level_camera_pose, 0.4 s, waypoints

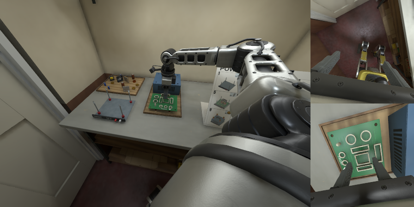R 63 367 497, 0 100 0, 15 0 99, 51. L -305 83 -34, 0 100 0, 74 0 67, 110. Base. Head -42 42. Camera 449, 0 67 75, 100 0 0
R516592374500600500515500599051 L424521241500600500574500567110 B500500500 E500500

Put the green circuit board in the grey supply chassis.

R515602374500600500515500599051
